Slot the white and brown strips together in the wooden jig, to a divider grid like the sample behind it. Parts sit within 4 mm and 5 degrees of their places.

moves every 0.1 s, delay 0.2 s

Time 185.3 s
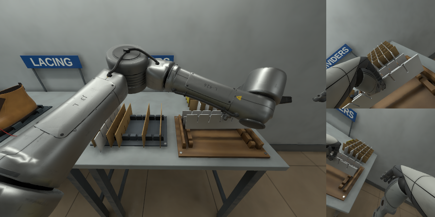C534 R628546322500600500515500599104t509490633i525612635m507613635r489613631e651525218 L567576352500599511499511401000t518453634i518441635m507452568r489453560e477521331 E509533

Lt504461476i509542472
Lt504461476
Lt504461477
Lt504461477
Lt504461477
L498501498t504461477
L498505496501501501500t504461477
L498506495502501501500t504461477
L499504497t504461477
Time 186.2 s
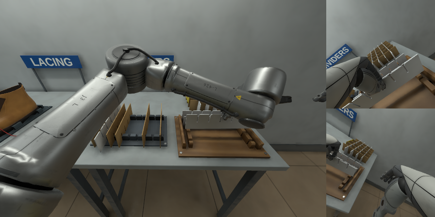C534 R628546322500600500515500599104t509490633i525612635m507613635r489613631e651525218 L566576352500599511499511401000t518453634i518441635m507452568r489453560e477521332 E509533

L499504499t504461477
L499507499t504461477
L498511499t504461477
L498514499t504461477
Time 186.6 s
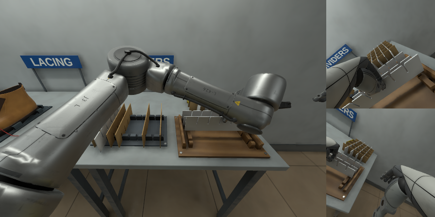C534 R628546322500600500515500599104t509490633i525612635m507613635r489613631e651525218 L566579351499599513498513401000t518453634i518441635m507452568r489453560e477522332 E509533

L499514499t503461477
L499512499t503461477
L499509499t503461477
L499505499t503461477
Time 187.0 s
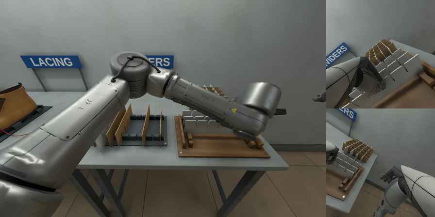C534 R628546322500600500515500599104t509490633i525612635m507613635r489613631e651525218 L566585351499599512498512401000t518453634i518441635m507452568r489453560e478526333 E509533

L499502499t503461477
Lt503461477
Lt503461477
Lt503461477
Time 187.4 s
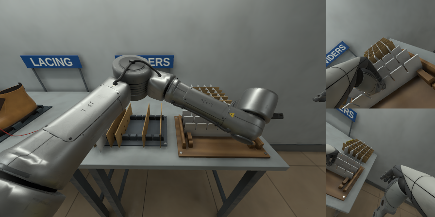C534 R628546322500600500515500599104t509490633i525612635m507613635r489613631e651525218 L566588351499599512498512401000t518453634i518441635m507452568r489453560e478528333 E509533

Lt503461477
Lt501479491i504524489
Lt500499500i500501500
Lt500501500i500499500
hold
Lt500500499i500500499
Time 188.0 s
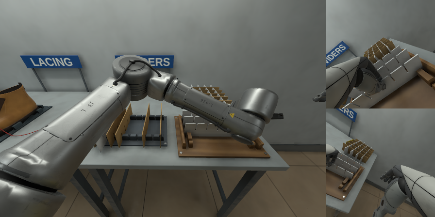C534 R628546322500600500515500599104t509490633i525612635m507613635r489613631e651525218 L566588351499599512498512401000t518454634i518441635m507452568r489453560e478528333 E509533

Lt500500499i500499499
Lt499504499i499496499m500500501
Lt499509500i499493500m500500502r500502505
Lm500501508
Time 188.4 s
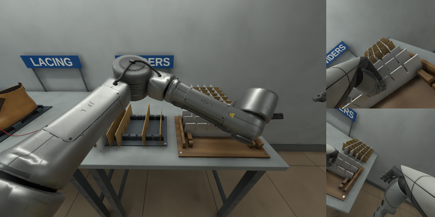C534 R628546322500600500515500599104t509490633i525612635m507613635r489613631e651525218 L566588351499599512498512401000t517456634i518439635m507452568r489453560e478528333 E509533

Lt499505501i499498501m500501505r500501506
L499493500i500501501m500503505r500501506
L499484500i500503500m499501504r500501505
L492475500500502500500i500502500r500502504e492483498
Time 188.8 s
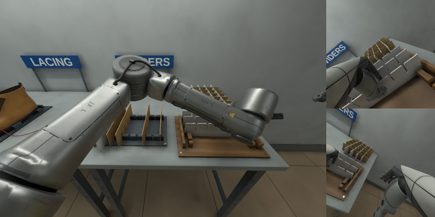C534 R628546322500600500515500599104t509490633i525612635m507613635r489613631e651525218 L566588351499599512498512401006t516464634i517432635m507453574r489455565e478528333 E509533

L479469501500504500500r500501502
L465473503500508500500m500499502
L454485504499513501500
L448494505498517501500m500499502
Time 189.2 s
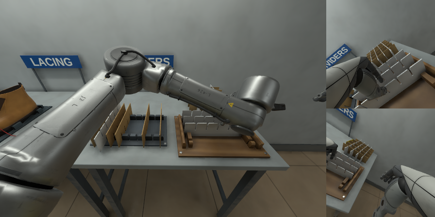C534 R628546322500600500515500599104t509490633i525612635m507613635r489613631e651525218 L562578351500599513496513401004t516465634i517434636m507454578r489457571e472521333 E509533

L447498505498518501500e430503507
L447499505499518501500e430504501
L447500504499519501500e430506495
L447500504498519501500
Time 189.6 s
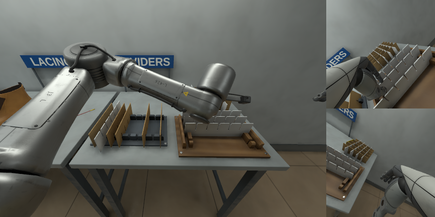C534 R628546322500600500515500599104t509490633i525612635m507613635r489613631e651525217 L542574353501599511473511404005t516465634i517434636m507453580r489457571e445520337 E509533

L447499505498518501500
L447499506498518501500
L447499505498519502500
L447500505499519501500e443501468
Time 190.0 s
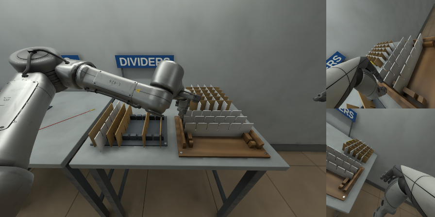C534 R629546322500600500515500599104t509490633i525612635m507613635r489613631e651526218 L519574355503600509447510416005t516465634i517434636m507453580r489457571e414523332 E509533

L448500505499518501500
L448499505498518501500
L447499505498518501500
L447499506498518501500
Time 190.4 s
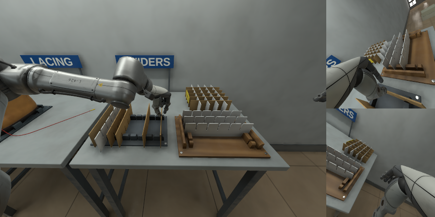C534 R629546322500600500515500599104t509490633i525612635m507613635r489613631e652526218 L497574358503600507425507434005t516465634i517434636m507453580r489457571e388524319 E509533

L448499506499519502500
L448500505499519502500
L448500505498519501500
L448500505498519501500
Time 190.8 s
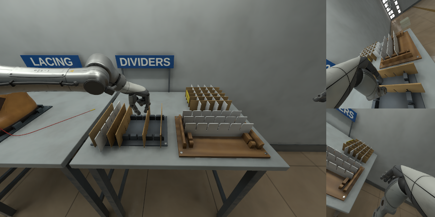C534 R629546322500600500515500599104t509490633i525612635m507613635r489613631e652526218 L474574360504600504410505457005t516465634i517434636m507453580r489457571e373523304 E509533

L449500505498519502500e492504490
L450503504498518502500e495503494
L452507504498516502500e496505496
L462511503499512502500
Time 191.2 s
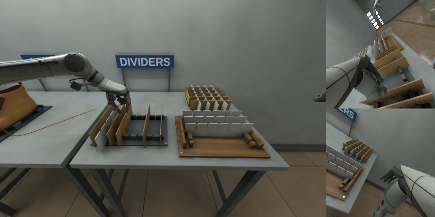C534 R629546322500600500515500599104t509490633i525612635m507613635r489613631e652526218 L452575362504600502401504483005t516465634i517434636m507453580r489457571e367525295 E509533

L478514502499507502500
L491512501
L498506500
L500501499
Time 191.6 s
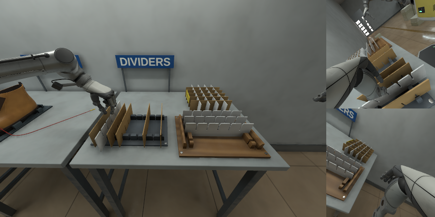C534 R629546322500600500515500599104t509490633i525612635m507613635r489613631e652526218 L436579364503600501400503501005t516465634i517434636m507453580r489457571e365527293 E509533

hold
hold
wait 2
L501500499
hold
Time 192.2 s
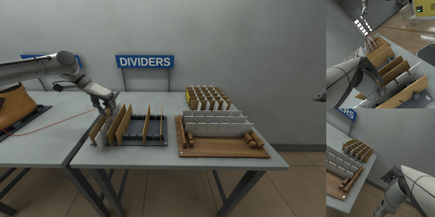C534 R629546322500600500515500599104t509490633i525612635m507613635r489613631e652526218 L435581364502600500400502501005t516465634i517434636m507453580r489457571e365528293 E509533

hold
hold
L500505498500500498500
L500511497500500496500
L499514498
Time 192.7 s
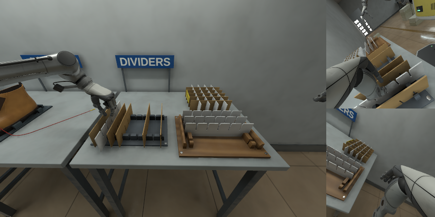C534 R629546322500600500515500599104t509490633i525612635m507613635r489613631e652526218 L436581364502600500400502501005t516465634i517434636m507453580r489457571e365528293 E509533

L499514499
L500511499
L500506499
hold
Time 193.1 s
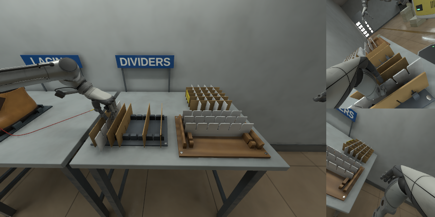C534 R629546322500600500515500599104t509490633i525612635m507613635r489613631e652526218 L436587363505600500400505501005t516465634i517434636m507453580r489457571e364530293 E509533

L500500499
Lt500498500i500502500
Lt501495500i501505500
Li501506500
Lt501495500i501506500
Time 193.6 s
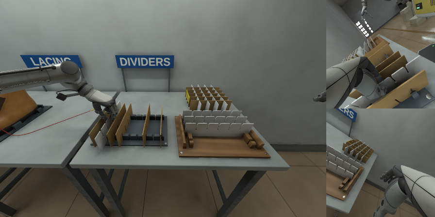C534 R629546322500600500515500599104t509490633i525612635m507613635r489613631e652526218 L436588363505600500400505501004t516464634i517435636m507453580r489457571e364530293 E509533

Lt501496500i501506500
Lt500496500i500505500
Lt500499500
Lt502483493i503518492m500500499r500500499
